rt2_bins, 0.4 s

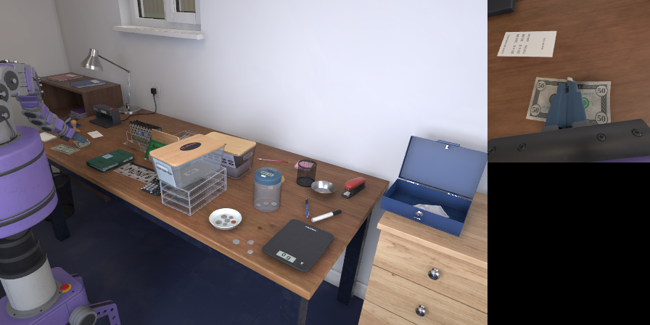R 587 492 19, 71 0 -70, 0 -100 0, 3. Base. Camera -307 -1229 746, 74 51 -45, 58 -82 1

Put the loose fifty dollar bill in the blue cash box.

0 132 128 170 129 128 134 240 128 128 128
